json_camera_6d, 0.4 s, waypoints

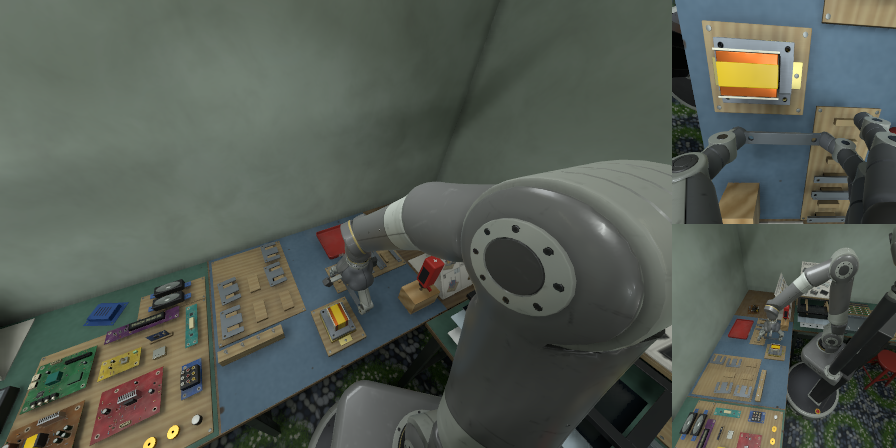R 56 223 727, -1 71 71, -43 -64 64, 89, tips 0 -59 176, 30 95 176, 0 54 178, -30 98 176. Base. Camera 734, 0 -73 -68
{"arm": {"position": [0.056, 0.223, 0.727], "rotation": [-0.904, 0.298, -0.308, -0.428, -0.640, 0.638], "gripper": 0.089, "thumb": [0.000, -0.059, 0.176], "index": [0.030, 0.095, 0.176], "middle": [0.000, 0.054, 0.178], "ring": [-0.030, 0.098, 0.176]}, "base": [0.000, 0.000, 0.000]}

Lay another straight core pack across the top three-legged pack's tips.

{"arm": {"position": [0.049, 0.256, 0.695], "rotation": [-0.903, 0.295, -0.311, -0.429, -0.634, 0.643], "gripper": 0.074, "thumb": [0.000, -0.028, 0.172], "index": [0.030, 0.096, 0.176], "middle": [0.000, 0.009, 0.168], "ring": [-0.030, 0.095, 0.176]}, "base": [0.000, 0.000, 0.000]}
